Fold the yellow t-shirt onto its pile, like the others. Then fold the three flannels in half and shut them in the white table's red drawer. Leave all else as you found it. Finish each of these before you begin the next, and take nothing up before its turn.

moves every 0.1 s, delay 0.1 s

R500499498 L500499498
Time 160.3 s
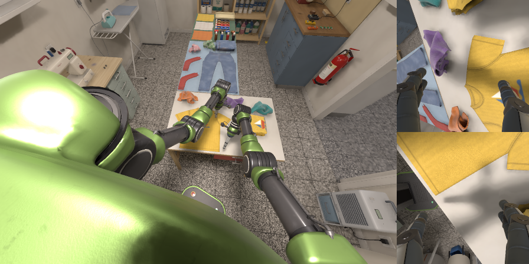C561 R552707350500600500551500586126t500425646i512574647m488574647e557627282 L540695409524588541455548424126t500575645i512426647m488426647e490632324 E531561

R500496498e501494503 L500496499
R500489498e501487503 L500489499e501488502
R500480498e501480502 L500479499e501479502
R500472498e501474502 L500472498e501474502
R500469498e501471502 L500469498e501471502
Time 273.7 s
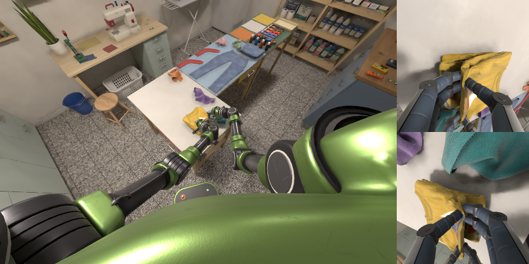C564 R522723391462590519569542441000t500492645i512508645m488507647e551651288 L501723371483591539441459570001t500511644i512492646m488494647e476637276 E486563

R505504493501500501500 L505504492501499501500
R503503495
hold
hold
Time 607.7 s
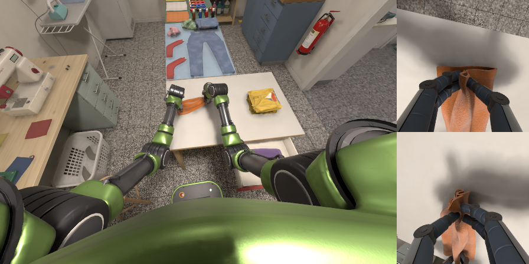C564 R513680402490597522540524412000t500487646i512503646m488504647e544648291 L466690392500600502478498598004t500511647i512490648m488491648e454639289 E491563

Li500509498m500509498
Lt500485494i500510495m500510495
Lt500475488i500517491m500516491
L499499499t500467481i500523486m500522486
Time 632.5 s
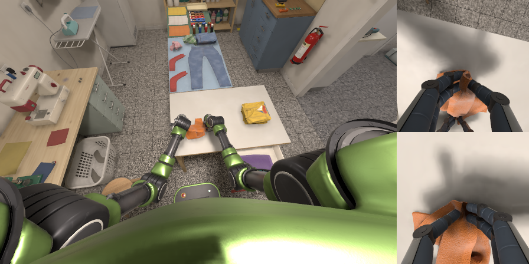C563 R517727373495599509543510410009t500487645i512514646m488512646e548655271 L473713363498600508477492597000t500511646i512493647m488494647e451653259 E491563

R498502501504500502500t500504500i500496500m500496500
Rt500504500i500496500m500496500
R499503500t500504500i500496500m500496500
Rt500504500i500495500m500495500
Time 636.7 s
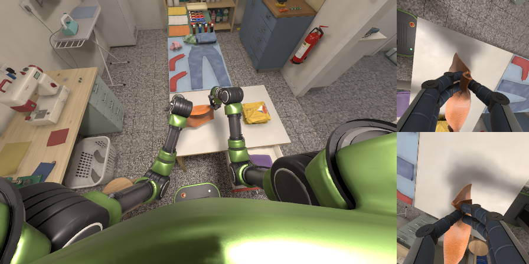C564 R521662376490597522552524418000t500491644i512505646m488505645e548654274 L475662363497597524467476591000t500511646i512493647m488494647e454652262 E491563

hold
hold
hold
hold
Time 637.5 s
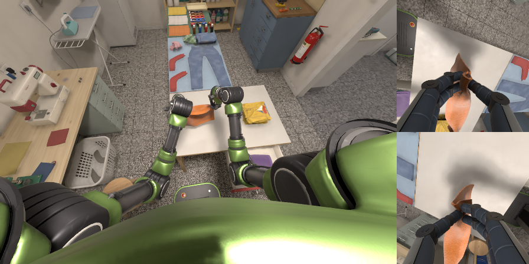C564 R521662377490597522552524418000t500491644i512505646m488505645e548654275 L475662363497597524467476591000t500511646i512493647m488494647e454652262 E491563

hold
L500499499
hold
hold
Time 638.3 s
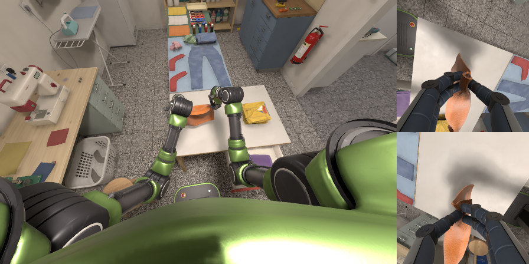C564 R521662377490597522552524418000t500491644i512505646m488505645e549654275 L475662363497597524467476591000t500511646i512493647m488494647e454652262 E491563

hold
hold
B498497498
B493489493
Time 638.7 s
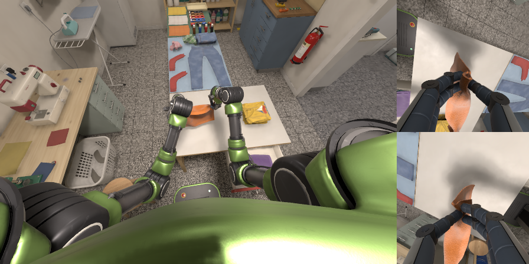C564 R521662377490597522552524418000t500491644i512505646m488505645e549654275 L475662363497597524467476591000t500511646i512493647m488494647e454652262 E491563

B487478487
B481468482
B476459477
B472452472
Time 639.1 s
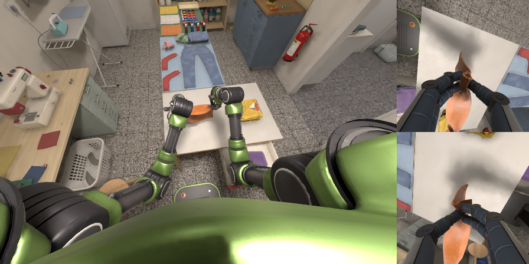C564 R523662376490597522552524418000t500491644i512504646m488505645e548654275 L476662362497597524467476592000t500511646i512493647m488494647e454652261 E491563

B469448469
B467446468
B466445468
B467447468
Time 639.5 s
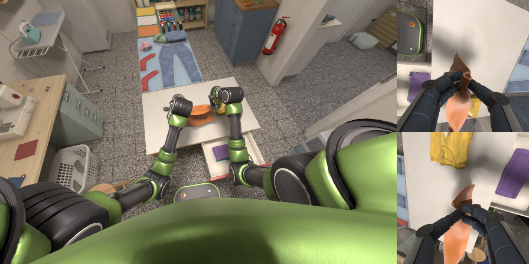C564 R521662376489597522552524418000t500491644i512504646m488505645e544654276 L474662362497597524467476591000t500511646i512493647m488494647e449652262 E491563

B469450470
B473455473
B477461477
B482469482
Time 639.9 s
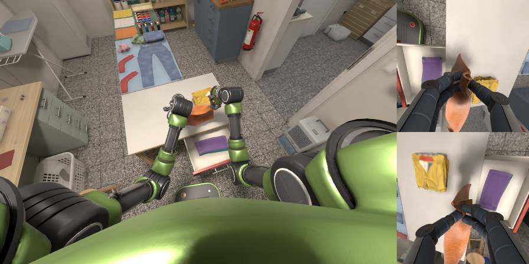C563 R521662377489597522552525418000t500491644i512504646m488505645e544654277 L474661363496597524467476591000t500510646i512493647m488494647e450652263 E491563

B487479488
B494490494
hold
hold
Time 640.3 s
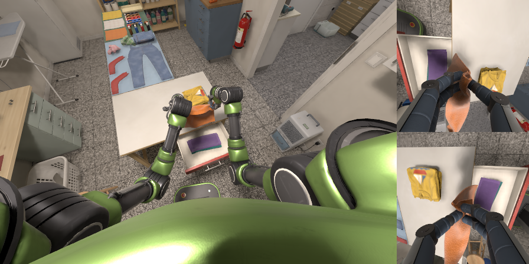C563 R520662377489597522552525418000t500491644i512504646m488505645e546654276 L473661363496597524467476591000t500510646i512493647m488494647e451652263 E491563

hold
hold
hold
hold
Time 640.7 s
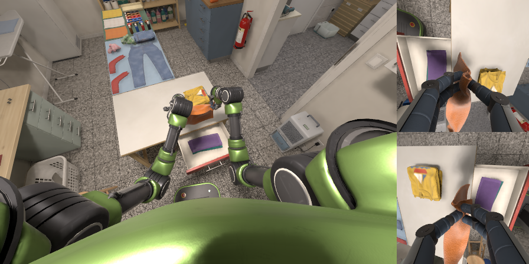C564 R522662376490597522552524418000t500491644i512504646m488505645e549654274 L475662363497597524467476591000t500510646i512493647m488494647e455652262 E491563

hold
hold
hold
hold
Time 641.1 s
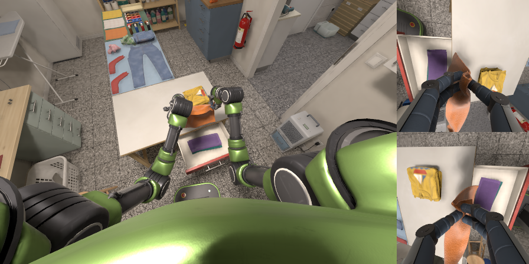C564 R521662377490597522552524418000t500491644i512504646m488505645e548654275 L475662363497597524467476591000t500510646i512493647m488494647e453652262 E491563

hold
hold
hold
hold
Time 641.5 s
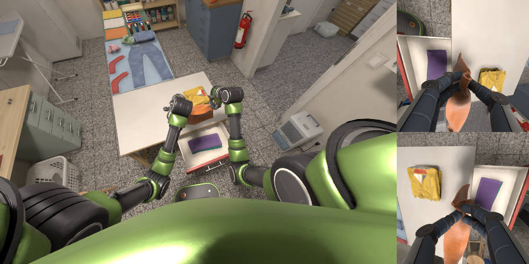C564 R521662376490597522552524418000t500491644i512504646m488505645e549654275 L475662363497597524467476591000t500510646i512493647m488494647e454652262 E491563

hold
hold
hold
hold
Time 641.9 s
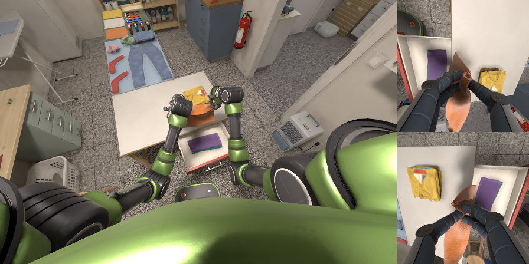C564 R521662377490597522552524418000t500491644i512504646m488505645e549654275 L475662363497597524467476591000t500510646i512493647m488494647e454652262 E491563

hold
hold
hold
hold
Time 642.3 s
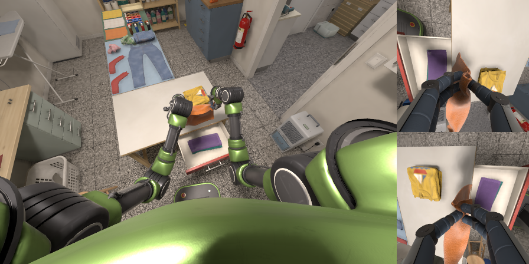C564 R521662377490597522552524418000t500491644i512504646m488505645e548654275 L475662363497597524467476591000t500510646i512493647m488494647e454652262 E491563

hold
hold
hold
hold
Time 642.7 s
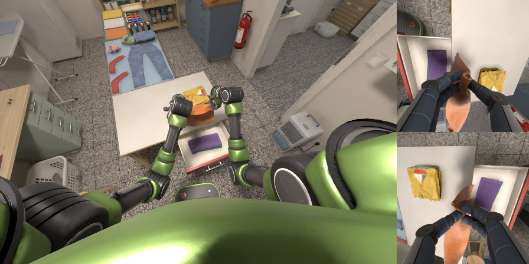C564 R521662377490597522552524418000t500491644i512504646m488505645e549654275 L475662363497597524467476591000t500510646i512493647m488494647e454652262 E491563

hold
hold
hold
hold
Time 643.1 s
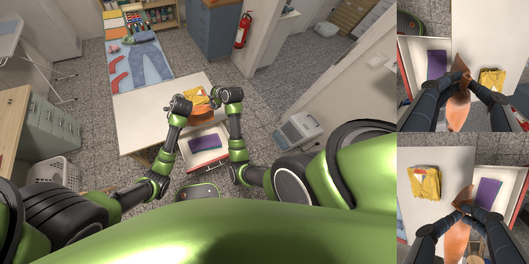C564 R521662377490597522552524418000t500491644i512504646m488505645e548654275 L475662363497597524467476591000t500510646i512493647m488494647e454652262 E491563

hold
hold
hold
hold
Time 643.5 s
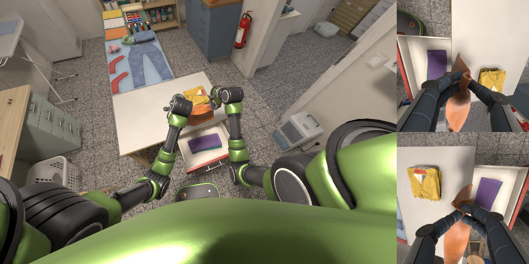C564 R521662377490597522552524418000t500491644i512504646m488505645e549654275 L475662363497597524467476591000t500510646i512493647m488494647e454652262 E491563

R501500497 L501500497
R504501492 L504501491
R508503485 L508503484
R511505479499500500500 L511506478
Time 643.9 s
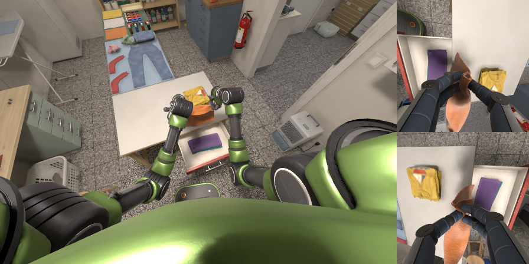C564 R522662375490597522552524418000t500491644i512504646m488505645e549654274 L475662361497597524467476591000t500510646i512493647m488494647e454652261 E491563

R514507475 L514507474499500500500
R515507473 L515508472
R516509472499500499500 L515510471499499499500
R516510471 L516511471499499499500
